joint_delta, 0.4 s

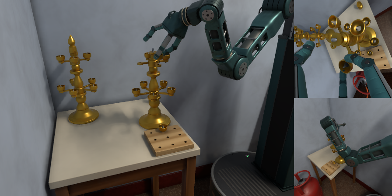R joints -19 47 105 -68 -97 -144, 605 -3 1057, 41 -40 -82, -39 74 -55, 71, tips 0 -80 153, 11 7 153, -33 19 153. Torso joints 565. Base. Camera 893 815 1252, -25 -88 -41, -96 29 -3

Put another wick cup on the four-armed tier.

R520477526521501494485i497499499m505497499 B500500500
